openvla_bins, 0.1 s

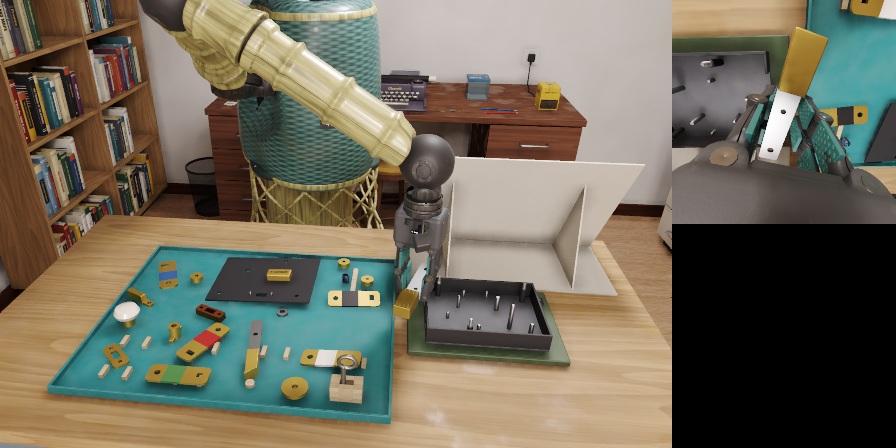R 142 105 958, 0 88 48, -91 -20 36, 30. Base. Camera 641, 0 -88 -48

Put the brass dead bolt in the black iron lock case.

132 127 129 128 140 136 2 128 128 128
